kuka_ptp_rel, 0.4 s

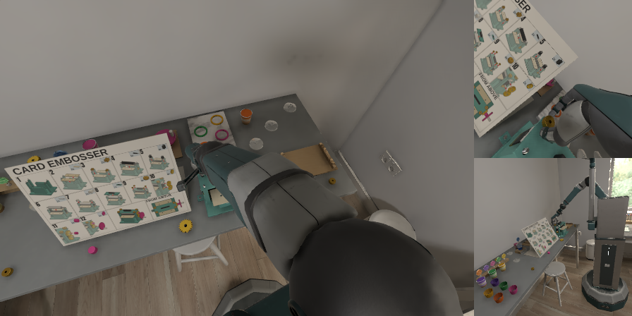R joints -93 29 105 9 0, 11 591 1013, 1 0 -100, -7 100 0, 13, tips 15 27 124, 15 65 125, 7 45 63. Torso joints 681. Base. Head 64 58. Camera -30 235 1618, 23 48 -85, 90 -43 0

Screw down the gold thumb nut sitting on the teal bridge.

PTP_REL {A1 -1.25, A2 0.06, A3 0.46, A4 -0.77, A5 0.46}
GRIP(13.3)
